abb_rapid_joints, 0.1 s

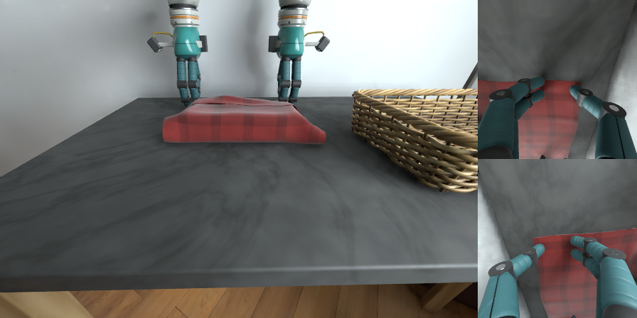R joints 107 28 -67 36 82 -90 -150, 673 -112 17, -2 -1 -100, -100 0 2, 40, tips 0 -29 145, 12 28 146, -12 29 146. L joints 108 30 -70 40 -95 89 33, 670 111 17, -2 -1 -100, 100 1 -2, 39, tips 0 28 145, 12 -28 146, -12 -28 146. Torso joints 390. Base. Head 0 32. Camera 185 0 137, 85 0 -52, 0 -100 0
T_ROB_R: MoveAbsJ [107.5,28.0,-66.6,35.9,81.6,-90.3,-149.6], vmax, fine, tool0;
T_ROB_R: g_MoveTo 39.9;
T_ROB_R: Set_thumb [0.0,-28.6,145.1];
T_ROB_R: Set_index [11.5,28.1,146.4];
T_ROB_R: Set_middle [-11.5,28.6,146.4];
T_ROB_L: MoveAbsJ [107.6,30.3,-69.6,39.8,-94.7,88.7,32.7], vmax, fine, tool0;
T_ROB_L: g_MoveTo 38.9;
T_ROB_L: Set_thumb [0.0,28.1,144.9];
T_ROB_L: Set_index [11.5,-28.0,146.4];
T_ROB_L: Set_middle [-11.5,-27.9,146.3];
Set_torso [389.7];
Set_base [0.0,0.0,0.0];
Set_head [0.1,31.5];

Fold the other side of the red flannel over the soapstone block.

T_ROB_R: MoveAbsJ [107.6,27.4,-66.6,34.7,81.7,-90.4,-150.2], vmax, fine, tool0;
T_ROB_R: g_MoveTo 40.5;
T_ROB_R: Set_thumb [0.0,-29.0,145.4];
T_ROB_R: Set_index [11.5,28.2,146.3];
T_ROB_R: Set_middle [-11.5,29.0,146.8];
T_ROB_L: MoveAbsJ [107.6,29.8,-69.7,38.8,-94.6,88.9,32.1], vmax, fine, tool0;
T_ROB_L: g_MoveTo 39.7;
T_ROB_L: Set_thumb [0.0,29.7,145.8];
T_ROB_L: Set_index [11.5,-28.6,146.2];
T_ROB_L: Set_middle [-11.5,-27.7,146.3];
